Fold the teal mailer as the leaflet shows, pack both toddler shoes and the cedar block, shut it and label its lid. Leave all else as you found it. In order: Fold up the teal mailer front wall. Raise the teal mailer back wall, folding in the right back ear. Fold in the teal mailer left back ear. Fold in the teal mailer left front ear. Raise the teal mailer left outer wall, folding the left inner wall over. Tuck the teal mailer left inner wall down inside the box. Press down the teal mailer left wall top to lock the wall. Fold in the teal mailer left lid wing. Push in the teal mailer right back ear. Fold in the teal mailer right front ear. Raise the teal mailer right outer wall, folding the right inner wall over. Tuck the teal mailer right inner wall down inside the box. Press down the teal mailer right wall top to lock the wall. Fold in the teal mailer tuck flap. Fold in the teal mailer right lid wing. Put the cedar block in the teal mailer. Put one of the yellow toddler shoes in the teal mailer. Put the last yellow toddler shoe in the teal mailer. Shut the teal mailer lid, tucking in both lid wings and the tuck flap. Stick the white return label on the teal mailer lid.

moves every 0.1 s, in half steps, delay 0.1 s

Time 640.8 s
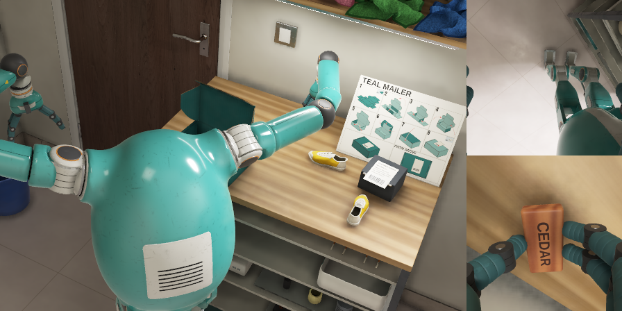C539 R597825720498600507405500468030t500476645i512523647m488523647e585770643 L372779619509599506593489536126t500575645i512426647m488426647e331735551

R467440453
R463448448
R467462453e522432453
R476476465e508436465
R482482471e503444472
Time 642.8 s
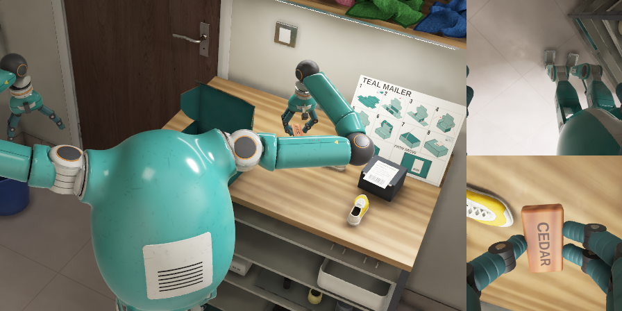C539 R573799661500600507400501494030t500476645i512523647m488523647e604763593 L372779619509599506593489536126t500575645i512426647m488426647e331735551

hold
B498498495
B493494484
B487488470
R505502497 B482483456
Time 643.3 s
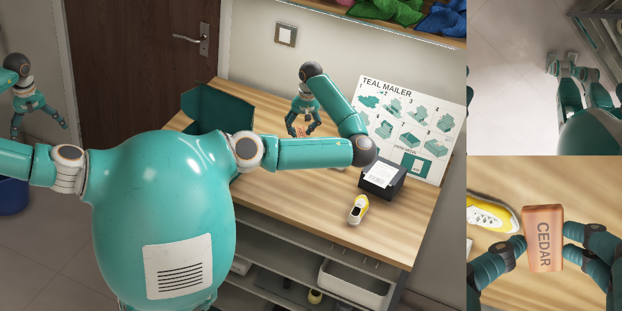C539 R577799657500600507400501497030t500476645i512523647m488523647e606762590 L375779621510599505594489533126t500575645i512426647m488426647e332735553

B477479444
B472475435
B470473430
B469472426
B469473426
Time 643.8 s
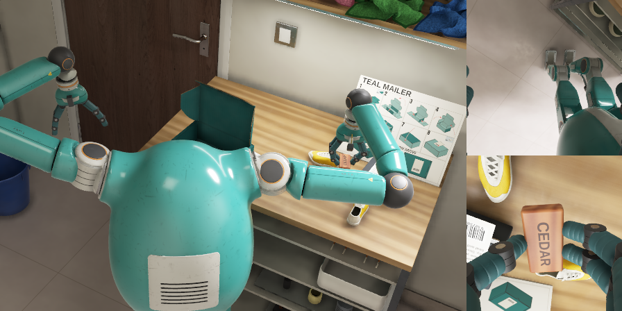C539 R610800619501600507402500520030t500476645i512523647m488523647e622762551 L406779630510599503599489511126t500575645i512426647m488426647e346735572

B469474428
B472476434
B476478444
B481482455
B487488468
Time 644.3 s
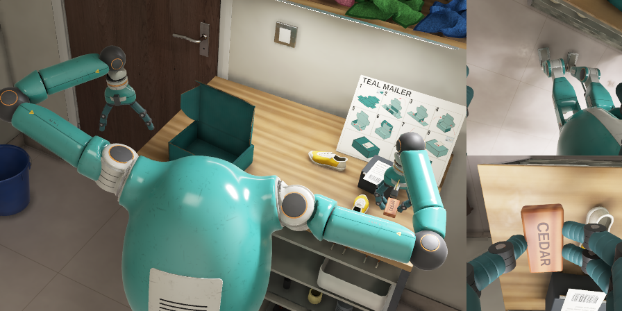C539 R635800571503600507410500543030t500476645i512523647m488523647e630763500 L439779631511599501599490487126t500575645i512426647m488426647e368735591

B493493481
hold
hold
hold
hold
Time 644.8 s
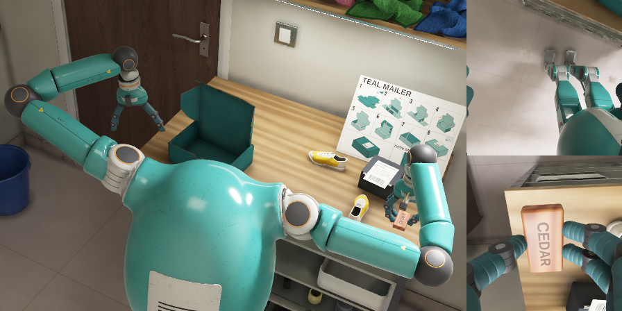C539 R638800562503600506412500547030t500476645i512523647m488523647e629762488 L445779632511599500598489482126t500575645i512426647m488426647e375735595

hold
hold
hold
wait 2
R498500500
R497502503
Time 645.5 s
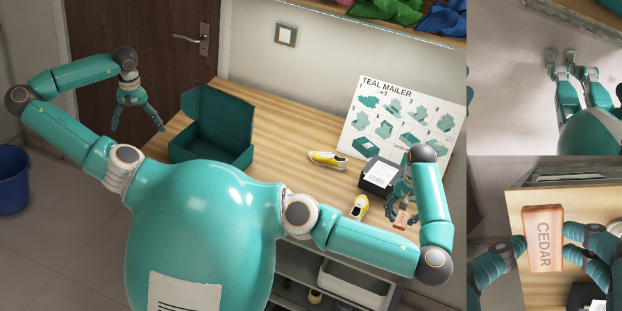C539 R638800562503600506412500547030t500476645i512523647m488523647e630762488 L445779631511599500598489482126t500575645i512426647m488426647e375735595

R496506507500502500500m500489496
R494508510e504508509
R491508512500504500500e507514513
R487510515e507514513
R486512518502504500500e507514513
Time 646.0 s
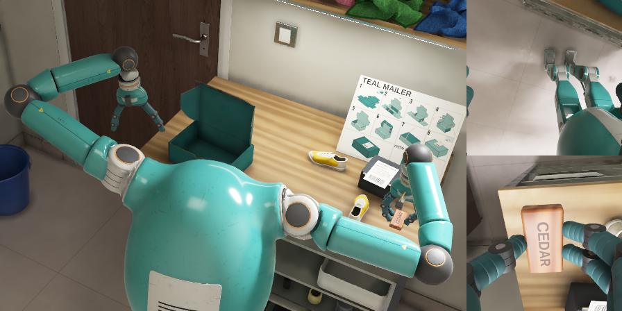C539 R636801564503600506413500549030t500476645i512523647m488523646e630764490 L445779631511599500598489482126t500575645i512426647m488426647e375735595

R482516521e508516519
R481512525502504500500e509510522
R478516528500504500500e511508530
R475512533502504500500e512510534
R471512533502504500500e512508536
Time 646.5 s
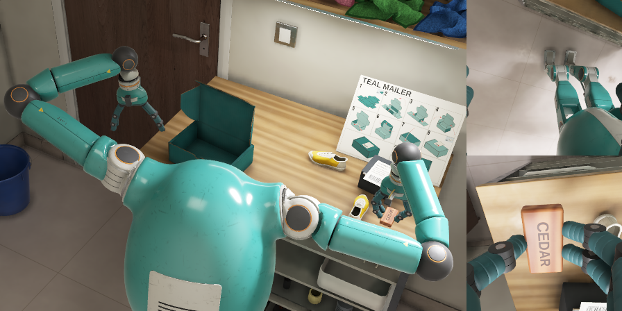C539 R631805571504600507414500552030t500476645i512523647m488523646e633767495 L445779631511599500598489482126t500575645i512426647m488426647e375735595

R469510536502504500500e513504538
R467512536e513502540
R467512536502502500500e514502542
R465506537e512500542 Le500500502
R465504537e510496543
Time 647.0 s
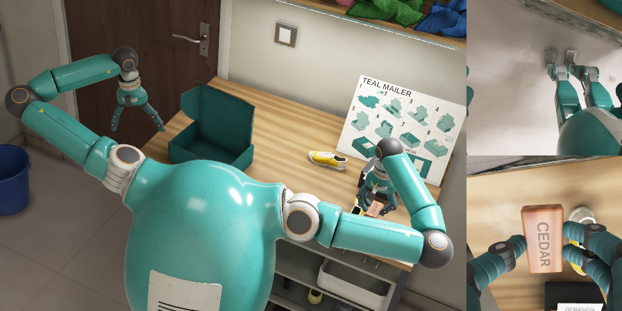C539 R622808581505600508416500554030t500476645i512523647m488523646e636768506 L445779631511599500598489482126t500575645i512426647m488426647e375736595

R465504535e508488545
R465506533e508492545
R466500532502500500500e508494541
R468500530e506492542
R469496528e505490538
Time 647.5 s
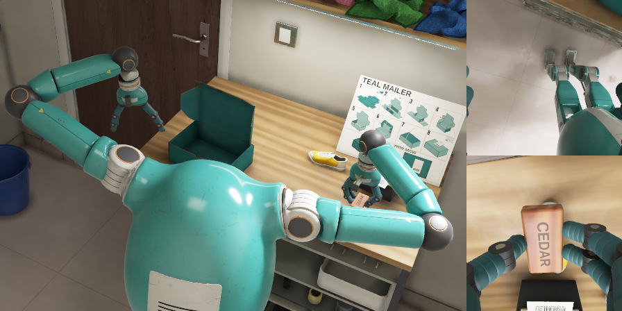C539 R613809590505600508416500554030t500476645i512523647m488523646e639765517 L445779631511599500598489482126t500575645i512426647m488426647e375736595

R471498525502498500500e504496536
R470500523e503502538
R470500523e502506543
R469494526e502510545
R465494527502498501500e499514549
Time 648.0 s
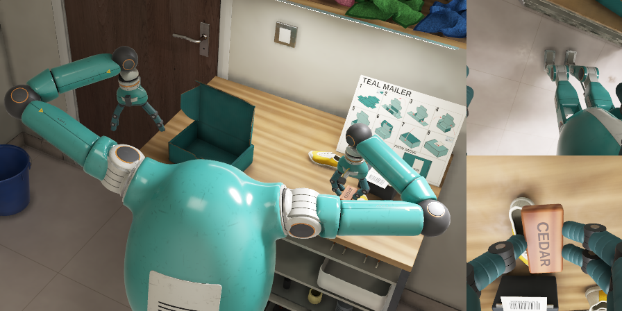C539 R604808597505599509415500553030t500476645i512523647m488523646e640764528 L445779631511599500598489482126t500575645i512426647m488426647e375735595

R461494527e497520556
R457492528502496500500
R448490533
R441484536502494500500
R435482538502494500500
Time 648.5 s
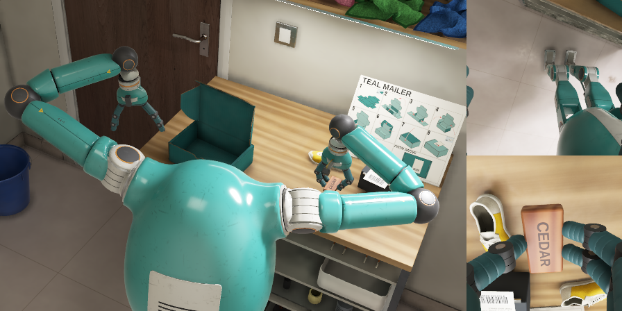C539 R592806605505599511414499550030t500476645i512523647m488523646e639770545 L445779631511599500598489482126t500575645i512426647m488426647e375735595

R428480535502494500500e471506595
R423476532502492500500e464492594
R421472531502490500500e460484591
R418472525502492500500e455476588
R412470520502492500500e452466585
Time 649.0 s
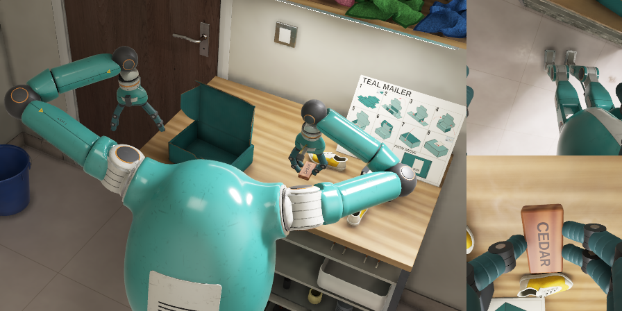C539 R572799614506599512410500544030t500476645i512523647m488523646e631771570 L445779631511599500598489482126t500575645i512426647m488426647e375735595

R411468516502492500500e448458578
R414468510502492501500e448452568
R417470503502494501500e448446557
R425474497502496500500e450442549
R433472493504498499500e455436535
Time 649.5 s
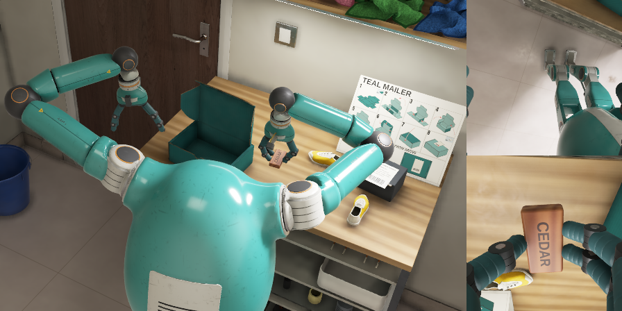C539 R549791617506599515407500538030t500476645i512523647m488523646e616759591 L445779631511599500598489482126t500575645i512426647m488426647e375735595

R442480489e461436526
R452482489502502501500e468434512
R462486488502504501500e472438504
R471484490502506500500e477436497
R479490490502508500500e482442494
